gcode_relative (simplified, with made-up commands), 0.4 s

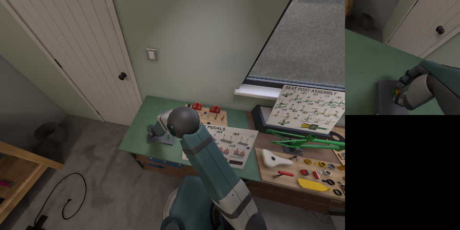R 333 531 59, 0 1 -100, 48 88 1, 16, tips 14 31 124, 23 61 126, 6 63 125. Base. Head 25 52. Camera 8 205 858, 56 26 -79, 42 -91 0

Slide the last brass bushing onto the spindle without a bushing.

G91 G1 X0.0 Y0.0 Z0.0 A0.0 B0.0 C0.0 S28.2
M100 (thumb) 0.9 -3.2 0.0
M100 (index) 0.5 4.5 0.0
M100 (middle) 1.0 3.1 0.2
